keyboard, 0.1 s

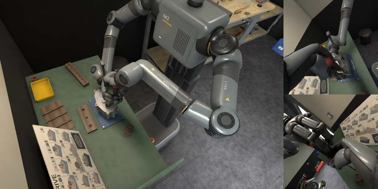R -33 721 485, 93 -1 -37, -37 1 -93, 3, tips 17 36 124, 24 55 124, 6 57 125, -14 57 121. L -60 671 494, 1 100 -1, 76 -2 -65, 41, tips 17 -18 124, 26 -74 125, 6 -76 125, -13 -40 67. Base. Camera 1807, 8 82 57, 99 -10 0

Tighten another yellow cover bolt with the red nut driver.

L> d1 w1 q12 x1
